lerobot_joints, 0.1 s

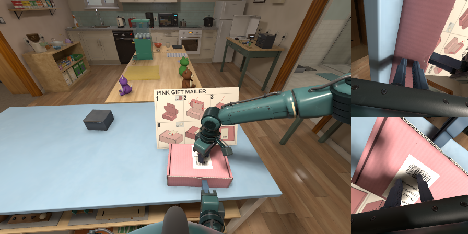R joints 98 25 -124 95 95 -59 20, 461 -118 92, 1 0 -100, -72 69 -1, 31. L joints 20 -1 -88 91 -48 -87 -2, 362 -110 49, 93 -7 -37, 37 1 93, 14. Torso joints 446. Base. Head 0 39. Camera 115 0 585, 78 0 -63, 0 -100 0
{"right_j1.pos": 98.4, "right_j2.pos": 25.2, "right_j3.pos": -124.0, "right_j4.pos": 95.3, "right_j5.pos": 95.0, "right_j6.pos": -59.1, "right_j7.pos": 20.1, "right_grip.pos": 28, "left_j1.pos": 20.4, "left_j2.pos": -1.0, "left_j3.pos": -88.5, "left_j4.pos": 91.1, "left_j5.pos": -47.9, "left_j6.pos": -86.5, "left_j7.pos": -2.0, "left_grip.pos": 13, "t1.pos": 445.6, "forward.pos": 0.0, "left.pos": 0.0, "turn_left.pos": 0.0, "pan.pos": 0.0, "tilt.pos": 38.9}

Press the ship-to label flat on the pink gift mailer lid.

{"right_j1.pos": 98.9, "right_j2.pos": 26.7, "right_j3.pos": -124.8, "right_j4.pos": 100.7, "right_j5.pos": 92.9, "right_j6.pos": -58.6, "right_j7.pos": 24.3, "right_grip.pos": 28, "left_j1.pos": 20.5, "left_j2.pos": -1.0, "left_j3.pos": -88.3, "left_j4.pos": 91.0, "left_j5.pos": -47.7, "left_j6.pos": -86.3, "left_j7.pos": -2.0, "left_grip.pos": 13, "t1.pos": 445.5, "forward.pos": 0.0, "left.pos": 0.0, "turn_left.pos": 0.0, "pan.pos": 0.0, "tilt.pos": 38.9}
